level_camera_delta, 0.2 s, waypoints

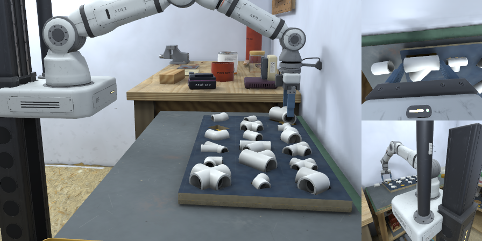R 345 272 1236, 0 100 0, -13 0 -99, 90. Base. Camera 349, 0 24 97, 100 1 0

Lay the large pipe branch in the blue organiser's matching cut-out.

R499507500500500500490 B500500500
